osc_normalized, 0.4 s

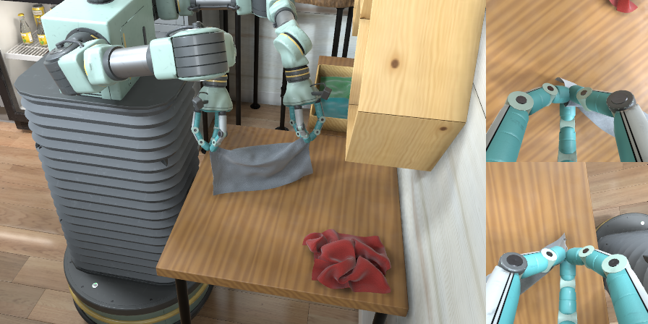R 342 -163 138, 1 -42 -91, -77 58 -27, 0, tips 0 -10 145, 6 4 144, -5 4 144. L 578 -75 138, 27 -32 -91, -20 -94 27, 0, tips 0 9 144, 5 -1 143, -8 -4 144. Base. Camera 621 -1096 846, -16 77 -62, 98 21 0

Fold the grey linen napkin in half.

[-0.032, 0.161, -0.052, -0.044, -0.044, 0.004, 1.00, 0.000, 0.000, 0.000, 0.000, 0.000, 0.000, 0.000, 0.000, 0.000, -0.027, 0.145, -0.050, -0.061, 0.008, -0.018, 1.00, 0.000, 0.000, 0.000, 0.000, 0.000, 0.000, 0.000, 0.000, 0.000, 0.000, 0.000, 0.000]
